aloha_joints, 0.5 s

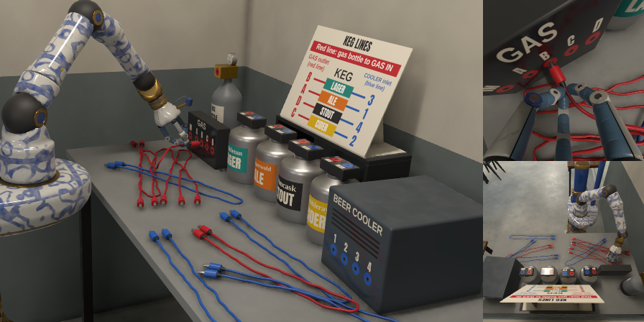R joints -38 42 -6 95 -47 31 -137, 605 231 828, 51 -18 -84, -77 -53 -36, 3, tips 0 -6 147, 13 8 148, -7 4 146. Torso joints 465. Base. Camera -203 -1610 1478, 46 82 -33, 88 -47 6
[-0.665, 0.737, -0.109, 1.660, -0.817, 0.535, -2.387, 0.02, 0.000, -0.006, 0.147, 0.013, 0.008, 0.148, -0.007, 0.004, 0.146, 0.465, 0.000, 0.000, 0.000]

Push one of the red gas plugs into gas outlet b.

[-0.662, 0.739, -0.109, 1.656, -0.817, 0.535, -2.389, 0.00, 0.000, -0.001, 0.145, 0.003, 0.002, 0.144, -0.002, 0.001, 0.143, 0.465, 0.000, 0.000, 0.000]
